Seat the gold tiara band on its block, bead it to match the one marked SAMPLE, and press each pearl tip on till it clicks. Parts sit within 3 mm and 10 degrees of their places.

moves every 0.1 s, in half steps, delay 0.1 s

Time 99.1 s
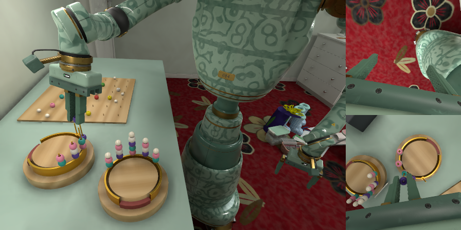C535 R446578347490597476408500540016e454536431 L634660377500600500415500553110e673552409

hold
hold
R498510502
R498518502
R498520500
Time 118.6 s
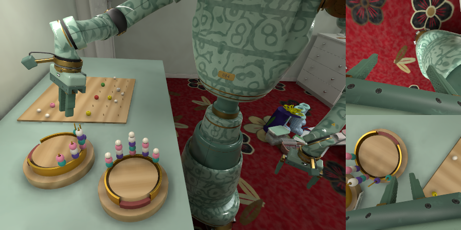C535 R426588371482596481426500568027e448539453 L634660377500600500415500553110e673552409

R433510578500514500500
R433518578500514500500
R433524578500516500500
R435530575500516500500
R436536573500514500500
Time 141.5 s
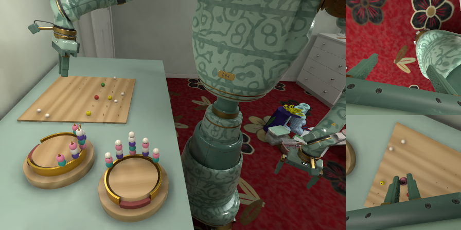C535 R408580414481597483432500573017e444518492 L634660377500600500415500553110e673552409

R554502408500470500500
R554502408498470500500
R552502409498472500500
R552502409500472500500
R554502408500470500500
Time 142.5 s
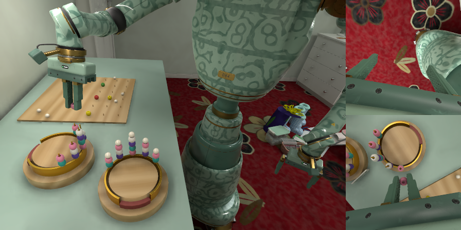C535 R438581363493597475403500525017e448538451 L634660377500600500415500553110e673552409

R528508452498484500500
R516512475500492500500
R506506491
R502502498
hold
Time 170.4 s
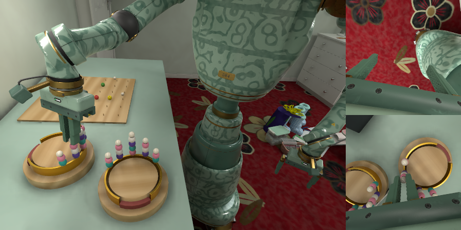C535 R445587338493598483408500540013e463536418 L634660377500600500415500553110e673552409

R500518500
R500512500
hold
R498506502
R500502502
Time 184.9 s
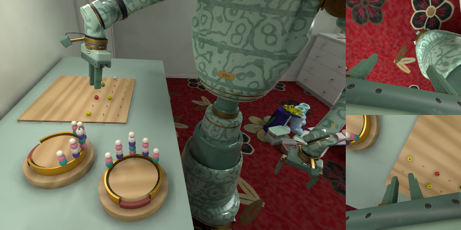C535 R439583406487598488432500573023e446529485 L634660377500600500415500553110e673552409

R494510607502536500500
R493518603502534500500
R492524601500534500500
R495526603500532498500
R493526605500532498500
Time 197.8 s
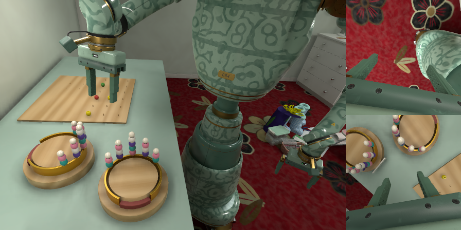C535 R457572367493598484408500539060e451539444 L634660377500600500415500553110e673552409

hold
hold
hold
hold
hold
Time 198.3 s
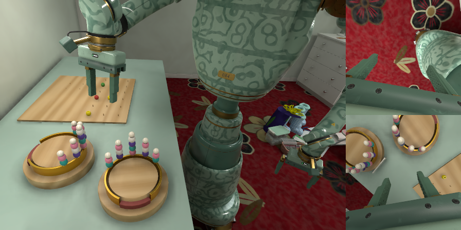C535 R457572367493599484408500539060e451539444 L634660377500600500415500553110e673552409

done
